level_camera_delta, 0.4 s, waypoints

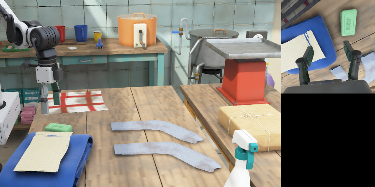R -320 477 1218, 0 100 0, 25 0 97, 78. Base. Camera 625, 0 33 94, 100 0 0

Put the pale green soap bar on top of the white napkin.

R494575590500503500500 B500500500
